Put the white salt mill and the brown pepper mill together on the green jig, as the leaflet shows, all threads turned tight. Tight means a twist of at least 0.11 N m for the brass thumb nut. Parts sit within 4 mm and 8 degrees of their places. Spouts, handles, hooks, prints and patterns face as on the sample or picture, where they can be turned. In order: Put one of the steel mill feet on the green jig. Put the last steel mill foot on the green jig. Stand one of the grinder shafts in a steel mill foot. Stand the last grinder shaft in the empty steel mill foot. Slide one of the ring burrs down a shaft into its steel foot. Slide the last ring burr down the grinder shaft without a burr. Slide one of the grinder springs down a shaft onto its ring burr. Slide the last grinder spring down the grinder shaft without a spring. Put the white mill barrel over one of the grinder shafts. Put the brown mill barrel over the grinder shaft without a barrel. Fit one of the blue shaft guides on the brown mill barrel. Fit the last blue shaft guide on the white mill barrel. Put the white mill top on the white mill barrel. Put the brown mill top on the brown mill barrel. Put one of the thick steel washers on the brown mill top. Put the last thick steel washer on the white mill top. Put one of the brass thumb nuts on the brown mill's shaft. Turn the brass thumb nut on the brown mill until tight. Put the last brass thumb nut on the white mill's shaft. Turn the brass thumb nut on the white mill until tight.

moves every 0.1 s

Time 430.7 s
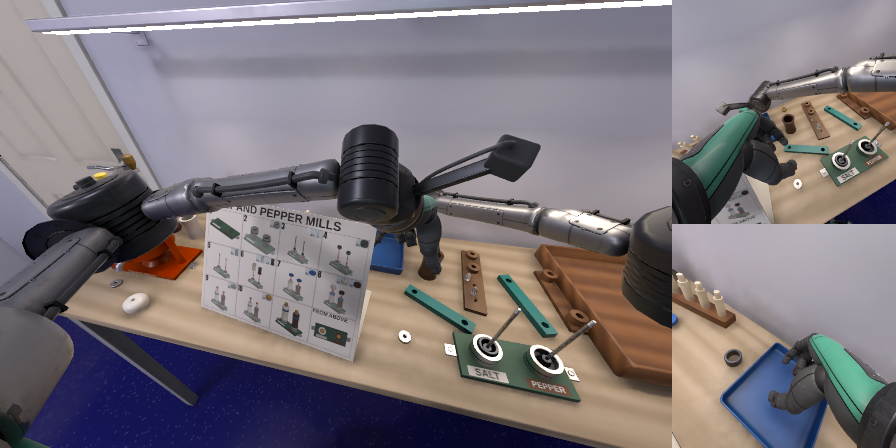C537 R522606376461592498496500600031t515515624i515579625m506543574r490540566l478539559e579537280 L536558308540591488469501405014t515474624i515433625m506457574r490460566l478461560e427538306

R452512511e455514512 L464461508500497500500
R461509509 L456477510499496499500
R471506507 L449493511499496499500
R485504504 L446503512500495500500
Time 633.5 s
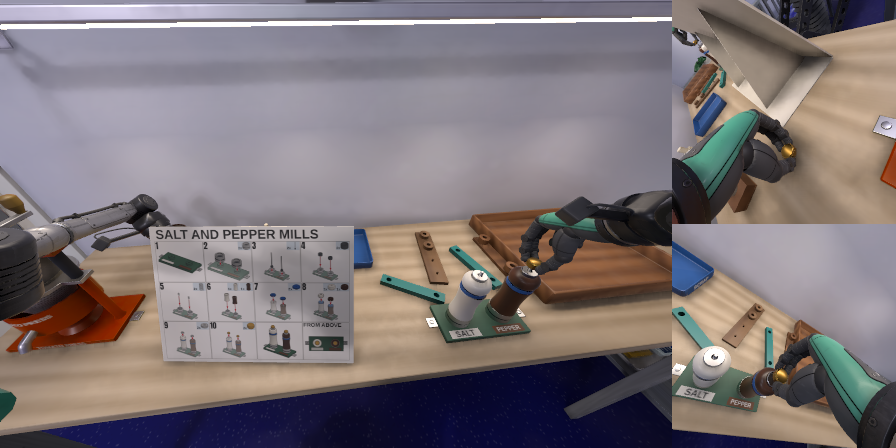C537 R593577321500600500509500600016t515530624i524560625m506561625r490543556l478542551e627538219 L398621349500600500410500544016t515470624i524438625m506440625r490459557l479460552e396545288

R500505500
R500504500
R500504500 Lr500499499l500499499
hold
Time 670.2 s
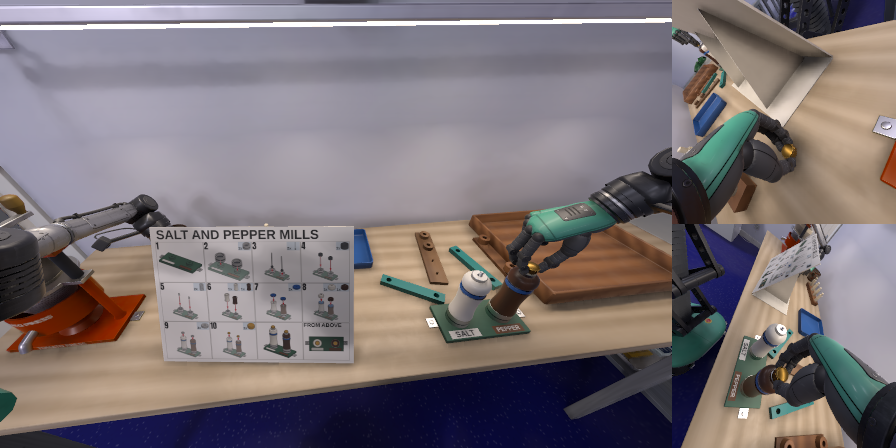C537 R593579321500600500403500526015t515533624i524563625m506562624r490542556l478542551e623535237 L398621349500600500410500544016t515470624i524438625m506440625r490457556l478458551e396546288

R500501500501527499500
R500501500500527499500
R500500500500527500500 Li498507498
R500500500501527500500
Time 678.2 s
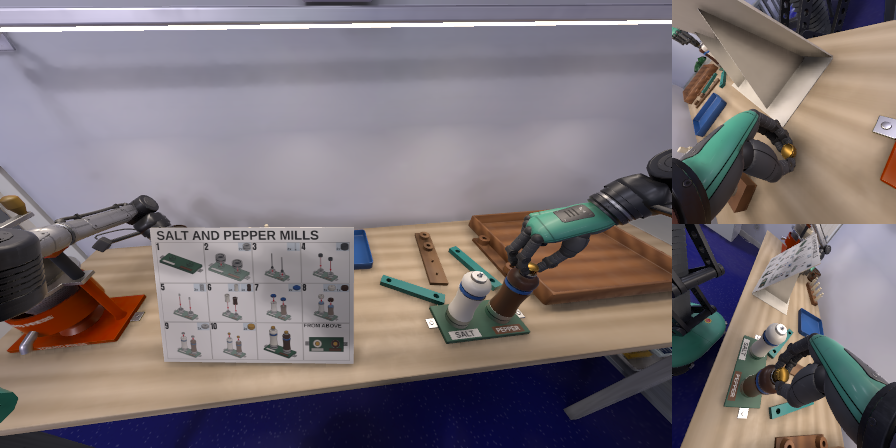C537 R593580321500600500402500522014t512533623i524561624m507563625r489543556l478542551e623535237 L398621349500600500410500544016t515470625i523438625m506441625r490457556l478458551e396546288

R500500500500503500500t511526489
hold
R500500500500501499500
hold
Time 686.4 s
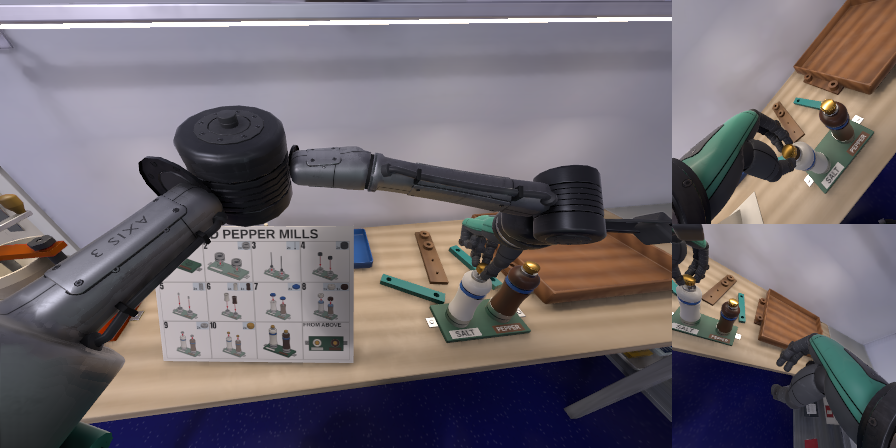C537 R624556275500600500522500598028t515525625i524568625m507568625r490540566l478539560e615537172 L568578317500600500474501403016t515470625i524438626m506441625r490457556l478458551e475521301

L499504500e499509502
L500504500500499500500e499511502
L500503500e500507501
L500499499500500500500t501488497i499508497e499499500
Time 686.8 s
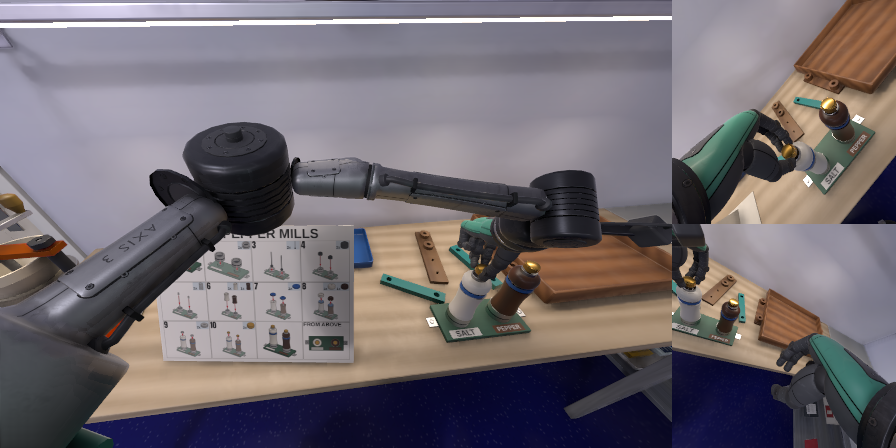C537 R624556275500600500522500598028t515525625i524568625m507568625r490540566l478539560e616537172 L568579318500600501475501403016t515470625i524439626m506441625r490457556l478458551e475524302

Le501496499
L500500500
Lt502487496
hold
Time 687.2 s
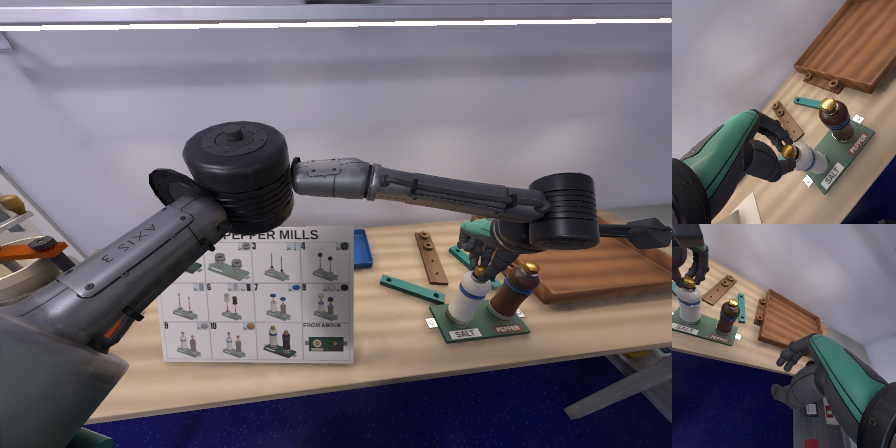C537 R625556275500600500522500598028t515525625i524568625m507568625r490540566l478539560e616537172 L568579318500600501475501403015t515470625i524439625m506441625r490457556l478458551e475524302

hold
L500499500499507500500t501490497e493507504
L499499500499515500500e488512507
L499500501499527500500
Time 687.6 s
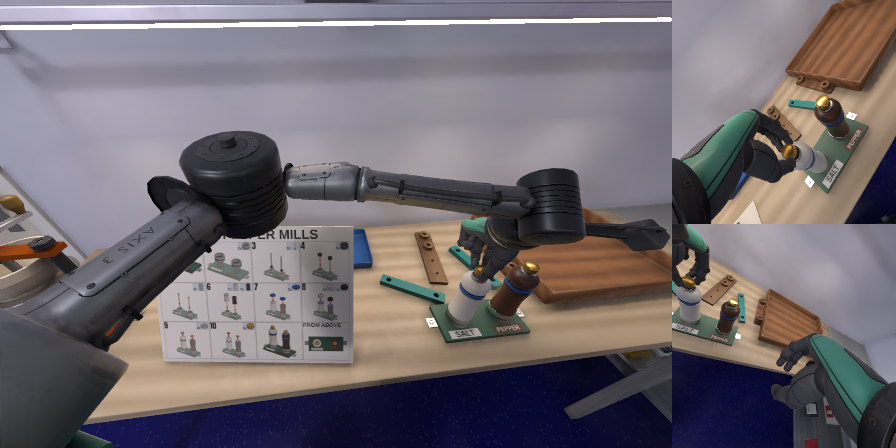C537 R624556275500600500522500598028t515525625i524568625m507568625r490540566l478539560e615537172 L568579318500600500465500406016t515470625i524439625m506441625r490457556l478458551e473526303

L499500500500538500500
L499499500500547499500t501487497
L499499500500552499500t501485496i498509497m500504499
L499499500500552499500t501484496
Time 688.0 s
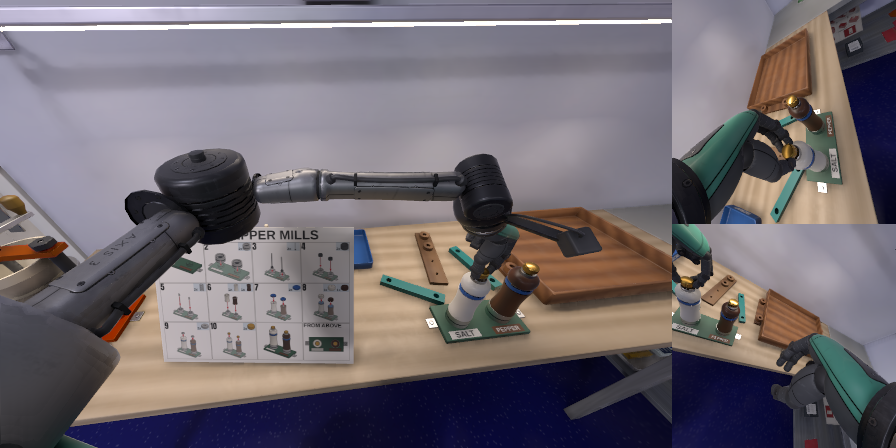C537 R625557275500600500522500598028t515525625i524568625m507568625r490540566l478539560e616537172 L568579317499600500415499447015t515470625i524439625m506441625r490457556l478458551e461532307

L499500501500549498500m500504498
L500500501499548498500i499510497
L500500501499548499500
L500500499500548499500e527510493
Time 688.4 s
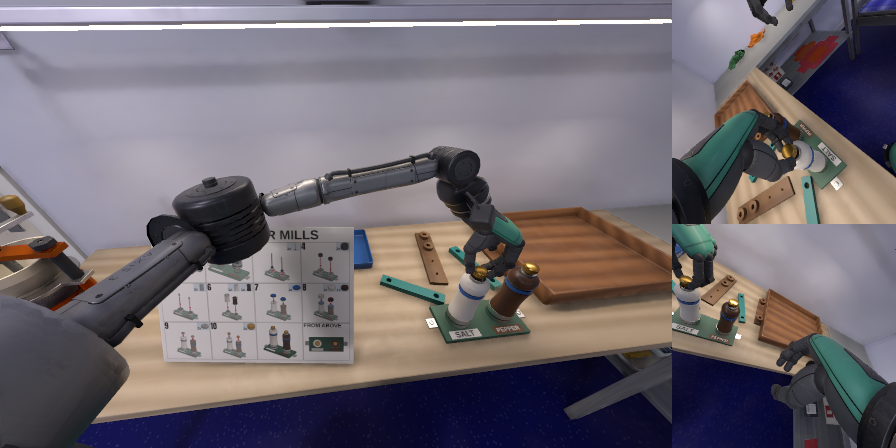C537 R625557275500600500522500598028t515525625i524568625m507568625r490540566l478539560e616537172 L568579318499600499403499524015t515469625i524438625m506441625r490457556l478458551e463540307

L500501499500546499500e532498490
L500501499500542499500t501490497i498507498m500503499e538487488
L500500500500532499500t500497500i499502500m500501500e532485486
L500500500501519500500t500501500i500499500m500499500
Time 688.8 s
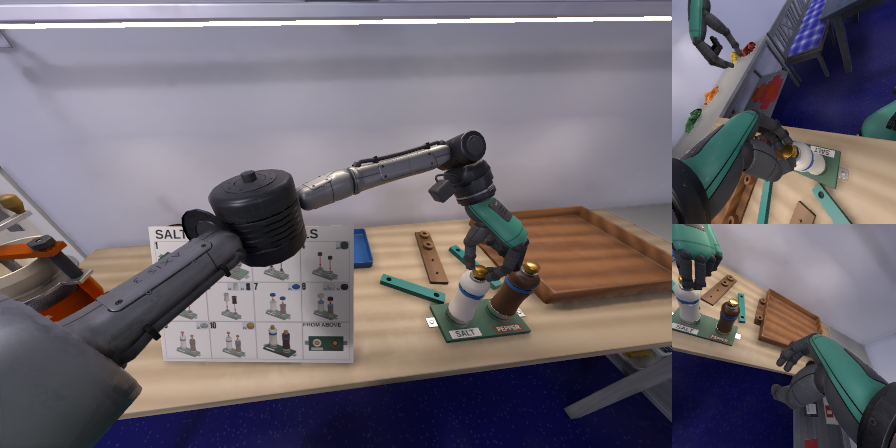C537 R624556275500600500522500598028t515525625i524568625m507568625r490540566l478539560e615537172 L568579317500600499429501570017t516470625i524437626m506441625r490457556l478458551e477536302

L499500500501503500500t500501500i501499500m500498500
L499500500500488500500t500502500i500498500m500498500e484497508
L498500501500474501500t500502500i500498500m500497500
L499500501500463501500t500505499i500495499m500493500r500501502l500501501
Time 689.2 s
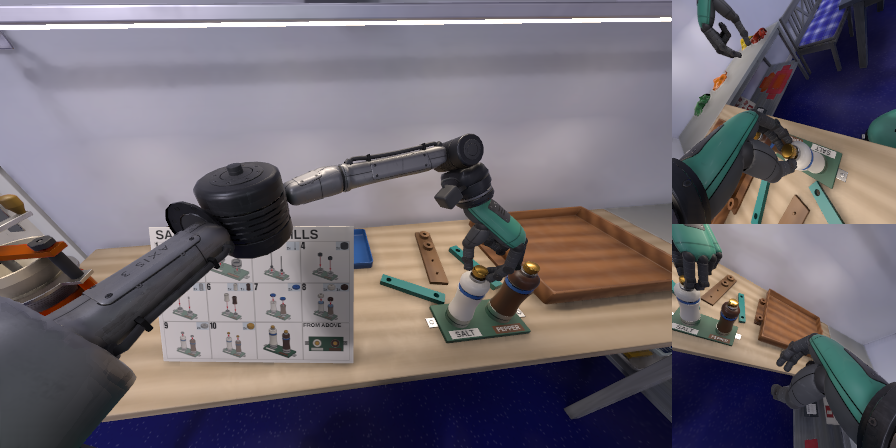C537 R625556275500600500522500598028t515525625i524568625m507568625r490540566l478539560e616537172 L568579318499600500414499551022t516473625i524435626m506438625r490457556l478458551e472535304

L500499500500457500500t500503499i500496499m500493500r500501504l500501504
L500498499500454500500i500498500m500493501r500502507l500501503
L501498499500454500500t499500500m500497500l501501505
L501499498500455500500m501500500r500500502
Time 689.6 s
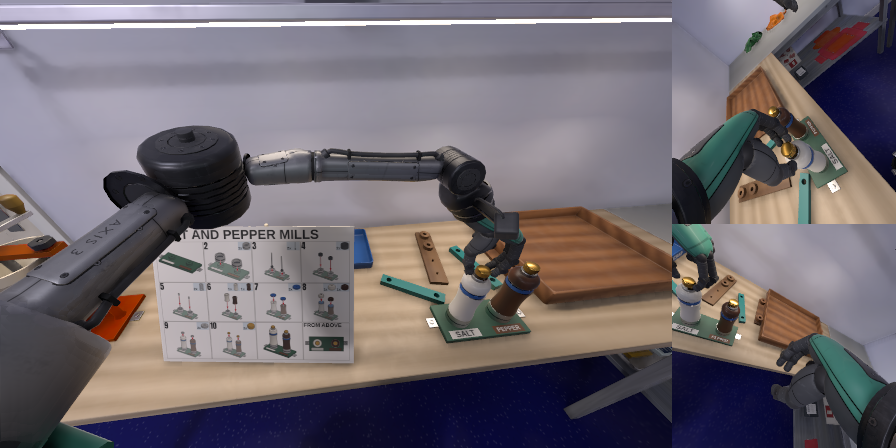C537 R625556275500600500522500598028t515525625i524568625m507568625r490540566l478539560e616537172 L568579318499600500401499487029t515475624i524432625m506430625r490459562l478460556e460525307

L500499498499456500500r500500502l500500503
Re500499500 L500499499499455500500m500501500r500500502l500500502e510483494
L501500500499454501500r500501503
L501500500500451501500r500500502
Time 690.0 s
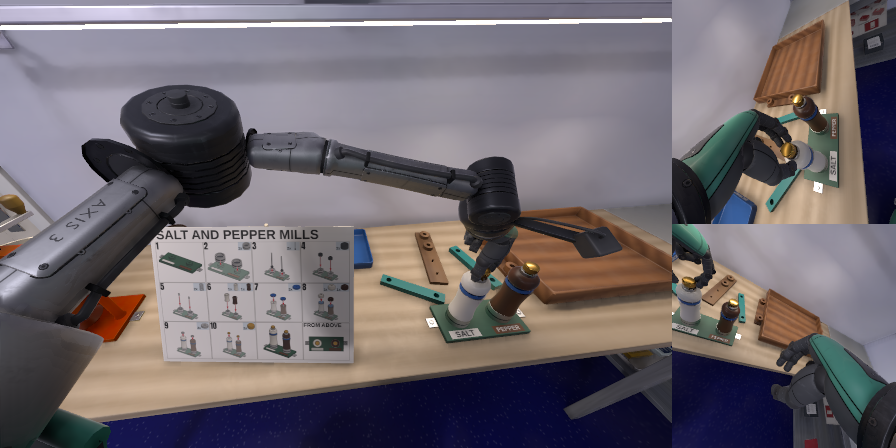C537 R625556275500600500522500598028t515525625i524568625m507568625r490540566l478539560e616537172 L568579317500600499423499436029t515475624i524432626m506431625r490460564l478460558e464516305

L501500501500448501500l500500501e535506491
L501499500500450501500r500500501e535527493
L500501500500456501500l501501501e534537493
L499500500500467501500
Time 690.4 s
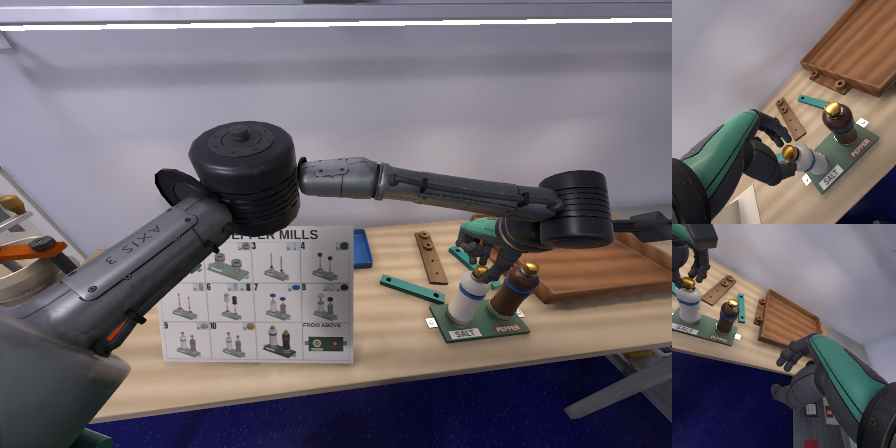C537 R625556275500600500522500598028t515525625i524568625m507568625r490540566l478539560e615537172 L568579318501600500489500401029t515475624i524432626m506431625r490460566l479461560e477523301

L498503499499477502500
L499500499499488501500
hold
hold
hold
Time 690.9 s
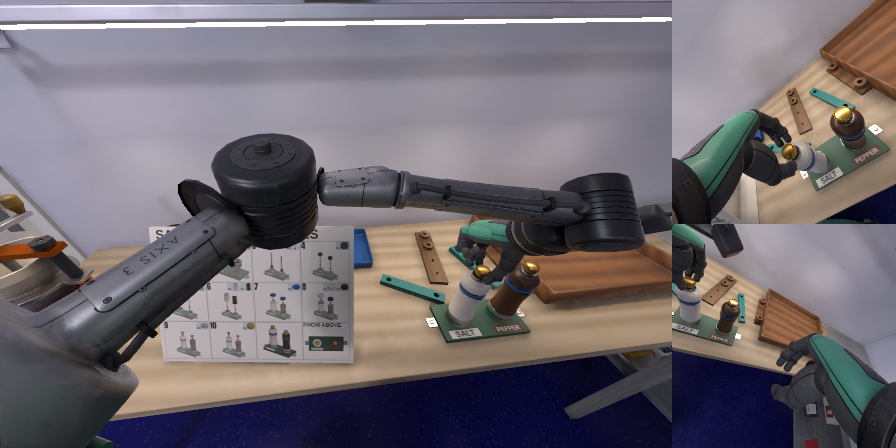C537 R625556275500600500522500598028t515525625i524568625m507568625r490540566l478539560e616537172 L568579317500600500504500400029t515475624i524432626m506431625r490460566l479461560e483526299

hold
hold
hold
L499500500
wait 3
L502500500
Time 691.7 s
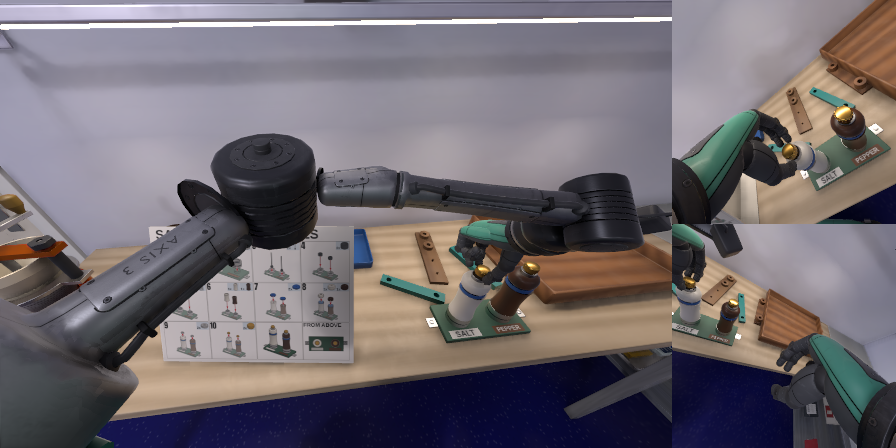C537 R625556275500600500522500598028t515525625i524568625m507568625r490540566l478539560e616537172 L568579317500600499504499400029t515475624i524432626m506431625r490460566l479461560e482526299

L503500500t500497500i500503500m500502500
Lt500495500i500506500m500504500
Lt500495500m500504500
Lt500495500i500506500m500504500
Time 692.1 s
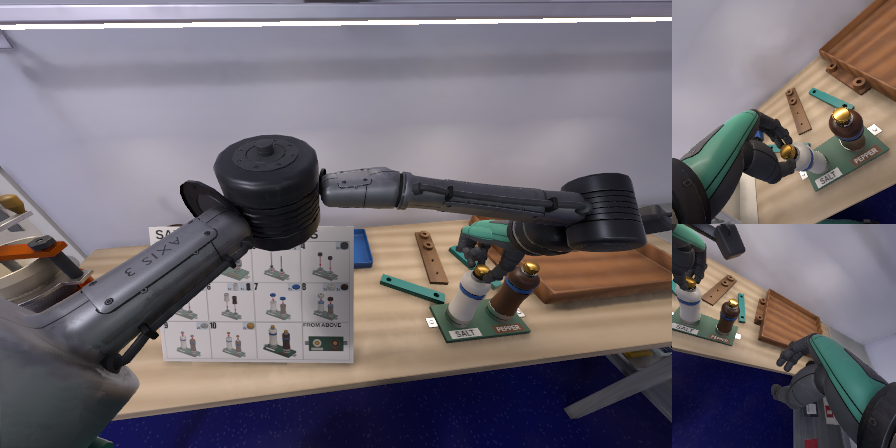C537 R625556275500600500522500598028t515525625i524568625m507568625r490540566l478539560e615537172 L569579318500600499504499400021t515471624i524437626m506435625r490460566l479461560e483526298

Lt500501500i500502500m500504500
Lt500501500i499501500m500505501
Lm500505500
Lm500505500
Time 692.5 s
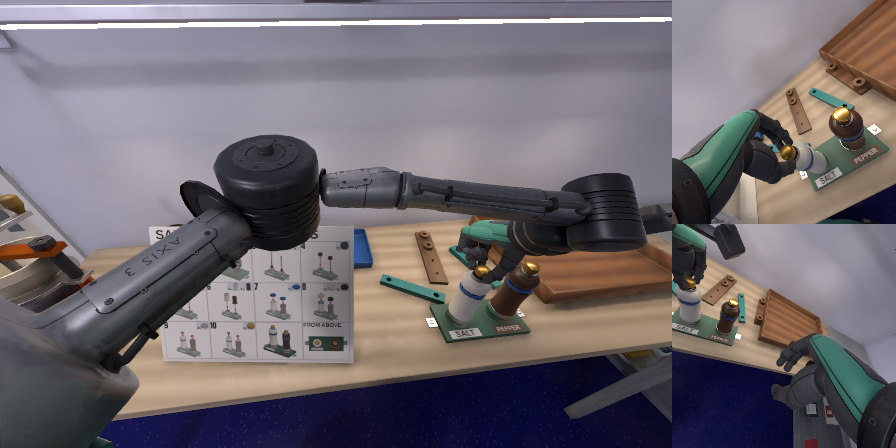C537 R625556275500600500522500598028t515525625i524568625m507568625r490540566l478539560e616537172 L569579317500600499504499400019t515473625i524438626m506439626r490460566l479461560e483526298

Lt501495499i500504499m500501499
Lt501490498i500505499m500502499r500500498l500500498
Lm500502498r500500497l500500497
Lt501490497i499505498m500504498
Li499506498r500500497l501500497
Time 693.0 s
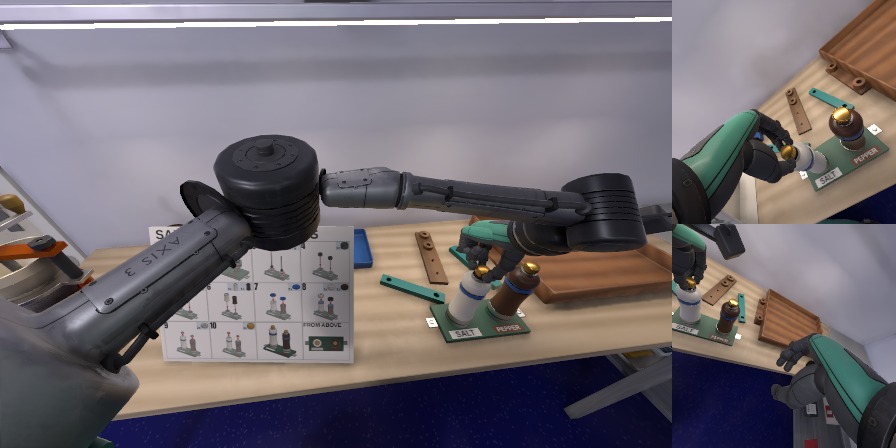C537 R625556275500600500522500598028t515525625i524568625m507568625r490540566l478539560e615537172 L569579317500600499504499400017t515471624i524439626m506440625r490460563l479461557e483526298

Lr500500497
Lt501491498r500500497l501499498
Lr500500497l500500498
L500499499500506500500
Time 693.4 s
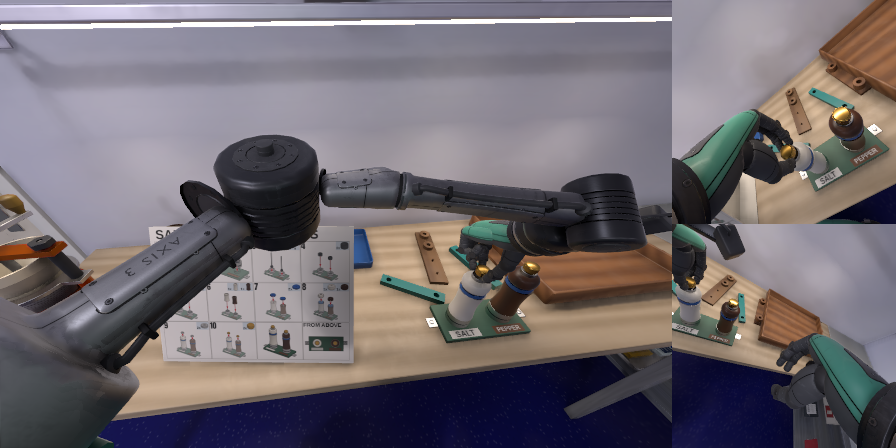C537 R625556275500600500522500598028t515525625i524568625m507568625r490540566l478539560e615537172 L569579317500600499503499400017t515471624i524439626m506440625r491460560l479461554e483526298

L500498499501514500500r500499497l500500498e489504507
L499499500501525500500e477512513
L499499500500536499500
L499499500500545499500t500490497r499499499l500499499
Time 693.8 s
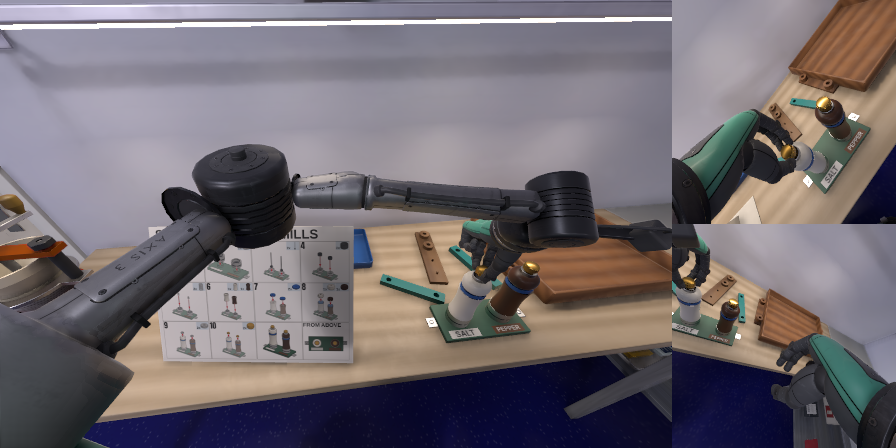C537 R624556275500600500522500598028t515525625i524568625m507568625r490540566l478539560e615537172 L569579317499600500461500408017t515471624i524439626m506440625r491459557l479460552e475529303

L499499500500551499500
L499498500500553499500t500489497i499507498m500504498r499499499l500499499e467509510
L499498500500553499500t500487497i498508498m500505498r500499499l500499499
L499499500500551499500
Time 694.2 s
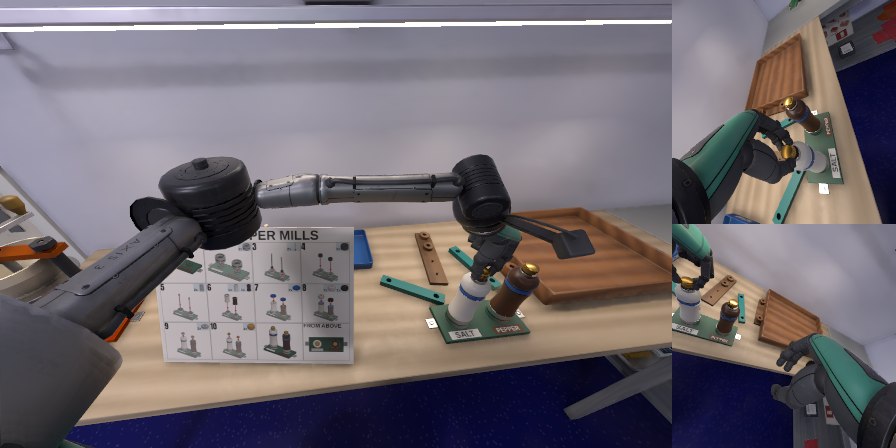C537 R625557275500600500522500598028t515525625i524568625m507568625r490540566l478539560e616537172 L569580317499600500412499452016t515471624i524439626m507440625r490458556l478459551e461534307

L499500500499548499500i498508497r500498499
L499500501499548499500l500499500
L500500500499549499500
L500499500500548499500e529506492
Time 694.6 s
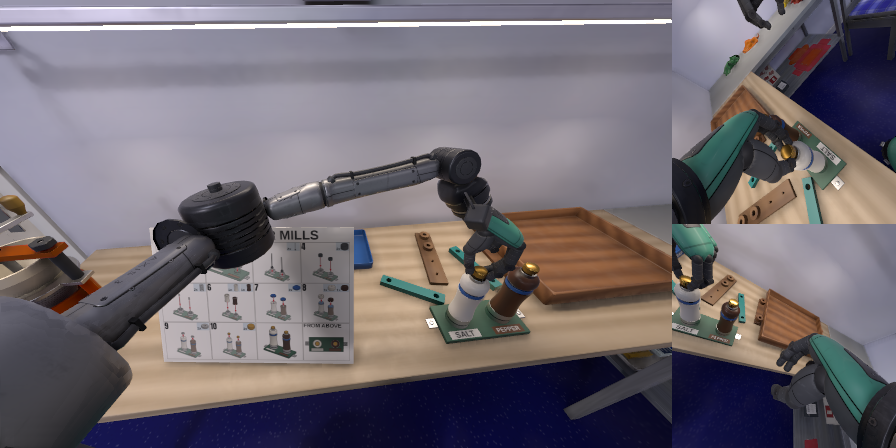C537 R625557275500600500522500598028t515525625i524568625m507568625r490540566l478539560e616537172 L568580317499600500405499530016t515471624i523439625m507441625r490457556l478458551e464542306

L500500499500545499500e535492490
L500499499500538499500t500493498i500505499m500503499e535484488
L500499499500527499500t500499500i500501500m500501500e530485489
L500499500500513499500t500501500i500499500m500499500
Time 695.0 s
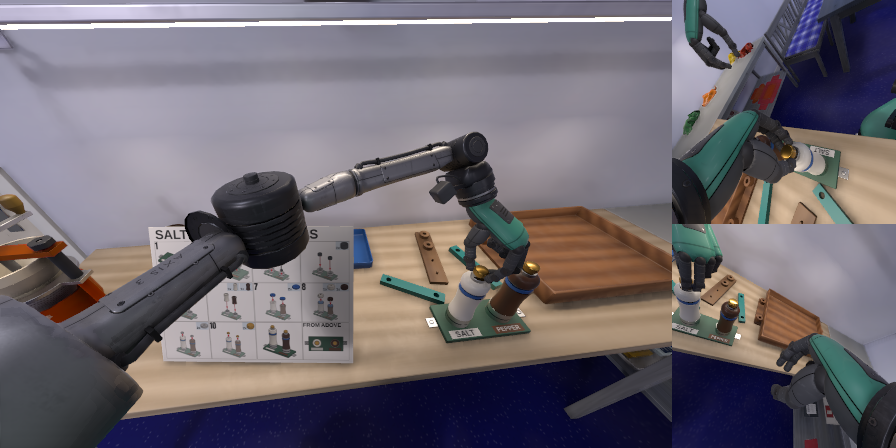C537 R624556275500600500522500598028t515525625i524568625m507568625r490540566l478539560e615537172 L568579317500600500428500569017t515471624i524438626m507440625r490457556l478458551e477537302

L499499500500498500500t500502500i499498500m500498500
L499499501501484501500t500502500i500498500m500498500e478496508
L499499501501470501500t500502500i500498500m500497500
L499499500500461500500t500503500i500495500m500493500r500501502l500501501
